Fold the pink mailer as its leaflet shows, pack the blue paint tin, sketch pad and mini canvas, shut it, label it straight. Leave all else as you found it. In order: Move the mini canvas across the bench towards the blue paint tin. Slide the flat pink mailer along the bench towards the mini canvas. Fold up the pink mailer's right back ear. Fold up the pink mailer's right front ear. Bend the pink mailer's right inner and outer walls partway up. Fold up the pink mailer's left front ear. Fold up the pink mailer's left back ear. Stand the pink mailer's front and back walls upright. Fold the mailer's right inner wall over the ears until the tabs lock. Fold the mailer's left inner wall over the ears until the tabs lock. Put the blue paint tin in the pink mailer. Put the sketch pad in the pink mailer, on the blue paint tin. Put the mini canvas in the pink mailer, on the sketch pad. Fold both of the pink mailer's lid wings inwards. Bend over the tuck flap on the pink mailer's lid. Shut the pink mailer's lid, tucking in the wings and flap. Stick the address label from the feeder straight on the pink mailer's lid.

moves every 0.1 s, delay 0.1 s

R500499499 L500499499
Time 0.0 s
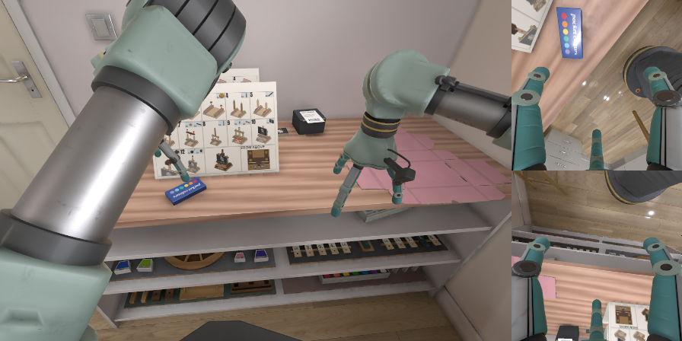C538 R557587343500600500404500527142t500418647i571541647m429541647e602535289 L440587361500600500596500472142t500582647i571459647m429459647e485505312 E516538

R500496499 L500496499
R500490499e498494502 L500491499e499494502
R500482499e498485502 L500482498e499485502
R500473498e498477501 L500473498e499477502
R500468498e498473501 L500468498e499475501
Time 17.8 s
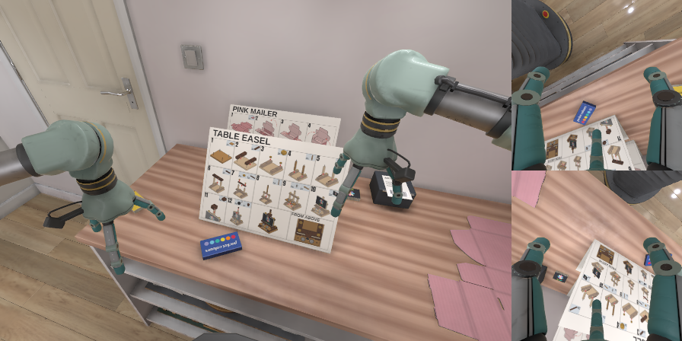C538 R557587343500600500404500527142t500418647i571541647m429541647e602535285 L429609330500600499404500527142t500582647i571459647m429459647e372555288 E516538

B530492530
B522494522
B514496514
hold
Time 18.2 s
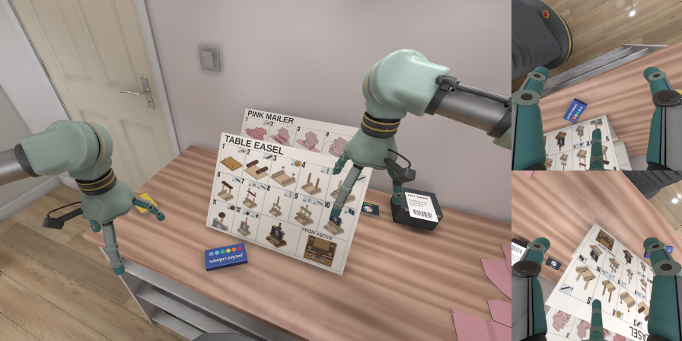C538 R557587342500600500404500527142t500418647i571541647m429541647e602535287 L429609329500600499404500527142t500582647i571459647m429459647e372555287 E516538

hold
hold
hold
hold
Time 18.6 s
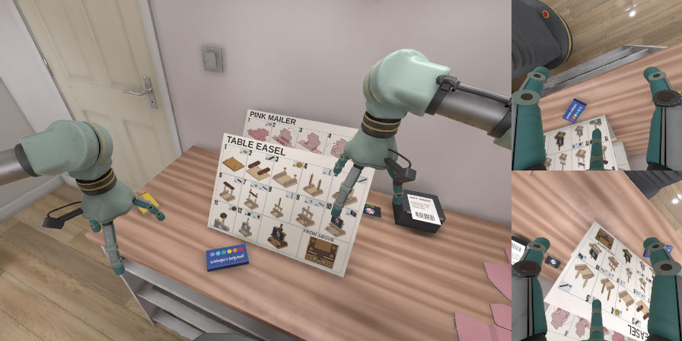C538 R557586343500600500404500527142t500418647i571541647m429541647e603535289 L429609330500600500404500527142t500582647i571459647m429459647e373555288 E516538

hold
E490505
E465516
E435530
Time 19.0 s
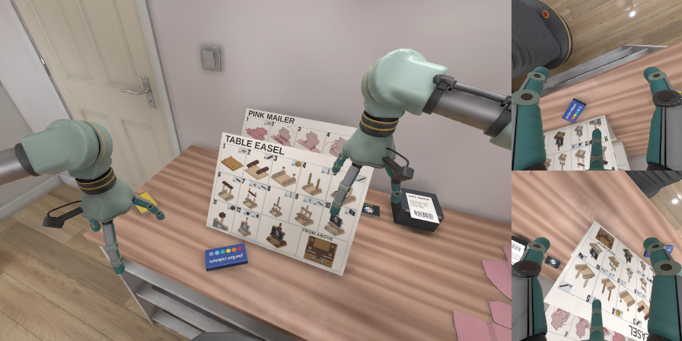C538 R555587344500600500403500526142t500418647i571541647m429541647e602535291 L428609329500600499403500526142t500582647i571459647m429459647e372555286 E515538

E414540
R501498498 E414540
E437529
hold
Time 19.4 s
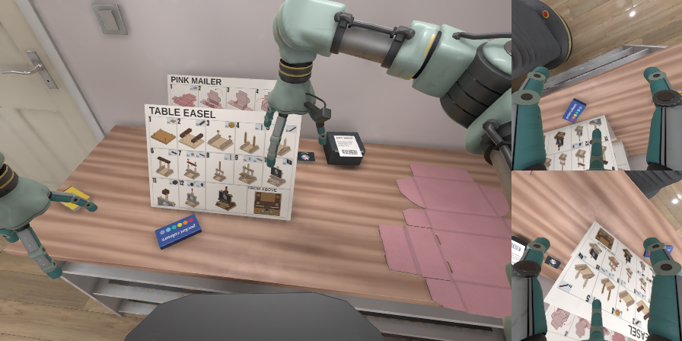C547 R515583356500600500400500494142t500418647i571541647m429541647e576532321 L398605302500600500400500494142t500582647i571459647m429459647e359551244 E497546

hold
hold
hold
hold
hold
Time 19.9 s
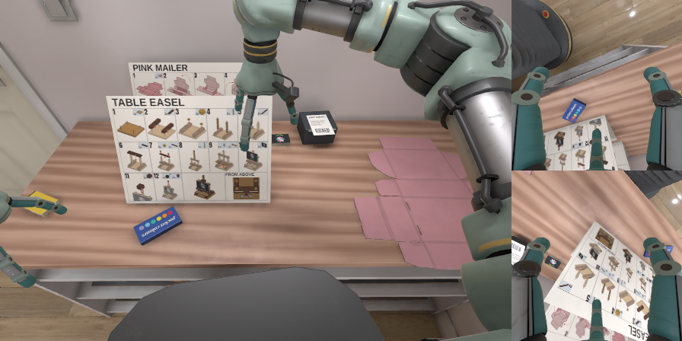C549 R504582358500600500401500486142t500418647i571541647m429541647e567531327 L392604294500600499401500486142t500582647i571459647m429459647e358550233 E492549

R516503499503508501500t500502500i498499500m502499500
R532508498505515502500t500511500i491495500m509495500
R544511497507521503500t500512500i490494500m510494500
R546512497507522504500t500510500i491495500m509495500
R545511497507523504500t500507499i491495499m509495499
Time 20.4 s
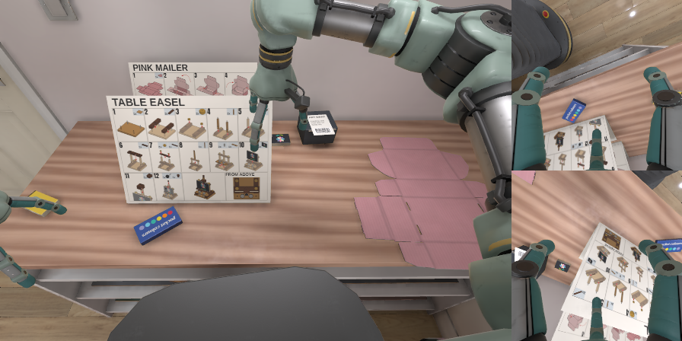C549 R513584357499600505400499500130t500427647i563536647m437536647e578532325 L392604294500600499401500486142t500582647i571459647m429459647e358550233 E492549

R543512498507522504500t500506500i491495500m509495500
R539515503508519503500t500505500i491495500m509495500
R535520509511515503500t500506500i496498500m504498500
R529528520515510504500t500507500i496498500m504498500
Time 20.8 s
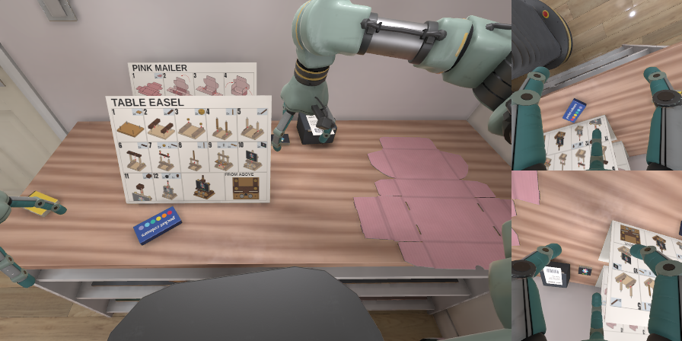C549 R527589358497599515404492527109t500435647i553531647m447531647e594534320 L392604294500600499401500486142t500582647i571459647m429459647e358550233 E492549

R524535529520505504500t500501500i497498500m503498500
R521539535522501504500t500509501i482490499m518490499
R518540537523500504500t500502500i499499500m501499500
R512540539521500503500t500503500i498498500m503498500
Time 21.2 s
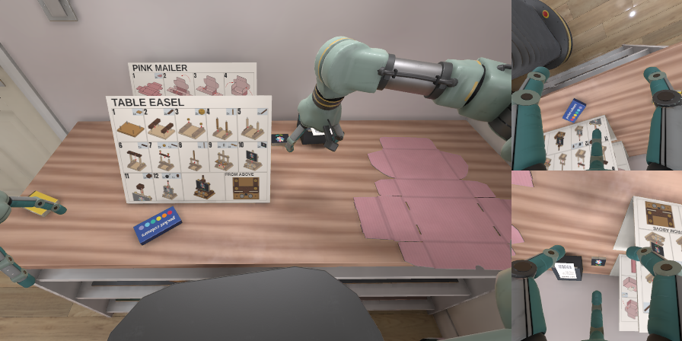C549 R537601368494593537407481533095t500441647i547527647m453527647e604547316 L392604294500600499401500486142t500582647i571459647m429459647e358551233 E492549

R504540541519500503500t500499499i508504500m492504500
R494540544516499502500
R486539546514499502500
R481539547513500502500
